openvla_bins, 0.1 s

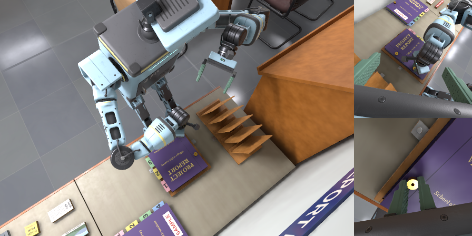R 15 81 1226, 1 43 90, -3 90 -43, 18. L 143 -138 940, -38 87 31, -89 -43 13, 110. Base. Camera 1195, -2 -43 -90

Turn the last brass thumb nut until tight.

128 128 128 129 147 168 35 128 128 128 128 128 128 255 128 128 128
